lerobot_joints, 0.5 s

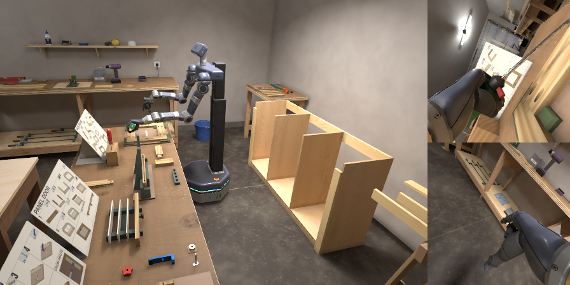R joints 54 36 -67 87 -4 -84 73, 540 -365 40, 10 -2 -100, 53 -84 7, 72, tips 15 -12 123, 15 105 124, 6 43 74, -10 40 66, -21 39 60. L joints -13 31 37 72 21 -29 -68, 704 293 100, 61 30 -73, -79 32 -52, 0, tips 16 -36 120, 21 -49 122, 5 -43 120, -12 -46 120, -29 -55 110. Torso joints 571. Base. Camera 602 2332 924, -26 -87 -42, -96 27 3
{"right_j1.pos": 54.1, "right_j2.pos": 36.4, "right_j3.pos": -66.9, "right_j4.pos": 87.0, "right_j5.pos": -4.2, "right_j6.pos": -84.3, "right_j7.pos": 72.5, "right_grip.pos": 75, "right_thumb_x.pos": 14.8, "right_thumb_y.pos": -12.2, "right_thumb_z.pos": 123.0, "right_index_x.pos": 15.4, "right_index_y.pos": 105.5, "right_index_z.pos": 123.8, "right_middle_x.pos": 6.4, "right_middle_y.pos": 43.4, "right_middle_z.pos": 73.9, "right_ring_x.pos": -10.1, "right_ring_y.pos": 40.2, "right_ring_z.pos": 65.9, "right_little_x.pos": -21.3, "right_little_y.pos": 39.0, "right_little_z.pos": 59.6, "left_j1.pos": -13.2, "left_j2.pos": 30.9, "left_j3.pos": 36.5, "left_j4.pos": 71.6, "left_j5.pos": 21.3, "left_j6.pos": -29.0, "left_j7.pos": -67.6, "left_grip.pos": 0, "left_thumb_x.pos": 16.0, "left_thumb_y.pos": -35.9, "left_thumb_z.pos": 119.6, "left_index_x.pos": 20.8, "left_index_y.pos": -49.1, "left_index_z.pos": 121.8, "left_middle_x.pos": 5.1, "left_middle_y.pos": -43.0, "left_middle_z.pos": 119.8, "left_ring_x.pos": -11.8, "left_ring_y.pos": -45.6, "left_ring_z.pos": 120.2, "left_little_x.pos": -29.5, "left_little_y.pos": -55.0, "left_little_z.pos": 109.8, "t1.pos": 570.6, "forward.pos": 0.0, "left.pos": 0.0, "turn_left.pos": 0.0}

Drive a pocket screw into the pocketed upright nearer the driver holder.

{"right_j1.pos": 54.1, "right_j2.pos": 36.3, "right_j3.pos": -67.0, "right_j4.pos": 87.1, "right_j5.pos": -4.3, "right_j6.pos": -84.3, "right_j7.pos": 72.5, "right_grip.pos": 75, "right_thumb_x.pos": 14.6, "right_thumb_y.pos": -12.5, "right_thumb_z.pos": 122.9, "right_index_x.pos": 14.7, "right_index_y.pos": 105.4, "right_index_z.pos": 123.4, "right_middle_x.pos": 6.3, "right_middle_y.pos": 43.4, "right_middle_z.pos": 74.0, "right_ring_x.pos": -10.2, "right_ring_y.pos": 40.1, "right_ring_z.pos": 65.9, "right_little_x.pos": -20.4, "right_little_y.pos": 38.2, "right_little_z.pos": 58.9, "left_j1.pos": -14.2, "left_j2.pos": 30.7, "left_j3.pos": 35.5, "left_j4.pos": 67.6, "left_j5.pos": 23.5, "left_j6.pos": -24.7, "left_j7.pos": -67.7, "left_grip.pos": 0, "left_thumb_x.pos": 14.2, "left_thumb_y.pos": -58.2, "left_thumb_z.pos": 111.5, "left_index_x.pos": 19.6, "left_index_y.pos": -31.9, "left_index_z.pos": 113.4, "left_middle_x.pos": 5.1, "left_middle_y.pos": -43.1, "left_middle_z.pos": 119.4, "left_ring_x.pos": -11.6, "left_ring_y.pos": -44.7, "left_ring_z.pos": 119.9, "left_little_x.pos": -27.4, "left_little_y.pos": -51.8, "left_little_z.pos": 108.9, "t1.pos": 570.8, "forward.pos": 0.0, "left.pos": -0.1, "turn_left.pos": 0.0}
